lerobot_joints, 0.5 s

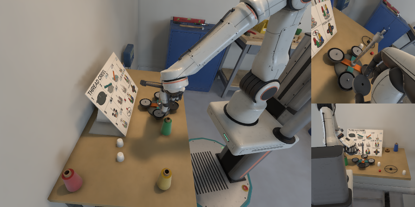R joints -4 9 127 -58 78 115, 443 -97 129, 1 1 -100, -37 -93 -2, 32, tips 23 30 161, 22 103 162, 9 63 96, -14 58 86, -30 58 78. Torso joints 508. Base. Camera 634 458 666, -18 -72 -66, -98 18 8
{"j1.pos": -4.3, "j2.pos": 9.3, "j3.pos": 126.9, "j4.pos": -57.6, "j5.pos": 77.6, "j6.pos": 115.4, "grip.pos": 23, "thumb_x.pos": 22.6, "thumb_y.pos": 30.1, "thumb_z.pos": 160.7, "index_x.pos": 22.1, "index_y.pos": 103.3, "index_z.pos": 162.3, "middle_x.pos": 8.7, "middle_y.pos": 62.7, "middle_z.pos": 96.4, "ring_x.pos": -13.7, "ring_y.pos": 58.2, "ring_z.pos": 85.8, "little_x.pos": -30.0, "little_y.pos": 57.6, "little_z.pos": 77.7, "t1.pos": 508.0, "forward.pos": 0.0, "left.pos": 0.0, "turn_left.pos": 0.0}

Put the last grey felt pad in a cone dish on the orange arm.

{"j1.pos": 9.6, "j2.pos": 6.9, "j3.pos": 138.3, "j4.pos": -62.2, "j5.pos": 65.3, "j6.pos": 120.7, "grip.pos": 12, "thumb_x.pos": 22.0, "thumb_y.pos": 33.3, "thumb_z.pos": 159.9, "index_x.pos": 22.3, "index_y.pos": 100.0, "index_z.pos": 161.5, "middle_x.pos": 8.7, "middle_y.pos": 62.7, "middle_z.pos": 96.5, "ring_x.pos": -13.8, "ring_y.pos": 58.3, "ring_z.pos": 85.5, "little_x.pos": -30.0, "little_y.pos": 57.2, "little_z.pos": 77.7, "t1.pos": 508.0, "forward.pos": 0.1, "left.pos": 0.0, "turn_left.pos": 0.0}
